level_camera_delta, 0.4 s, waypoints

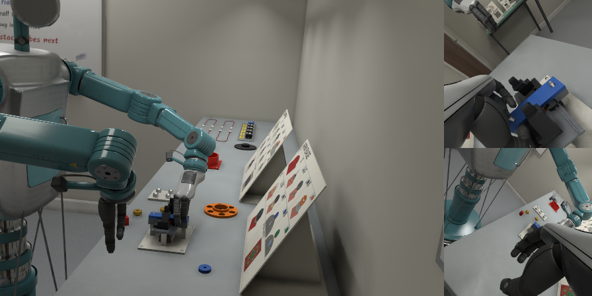R -182 390 780, 0 100 0, -7 0 100, 38, tips 15 19 124, 24 73 126, 6 73 125. L -76 481 1083, -3 100 -1, 13 1 99, 22, tips 17 -21 106, 16 -74 108, 6 -43 72. Base. Camera 533, 2 24 97, 100 -7 0

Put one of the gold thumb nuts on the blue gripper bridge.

R500500508500500500494t500502499i500500499m500499500 L500456501500500500499t500500500i500502500m500500502 B500500500
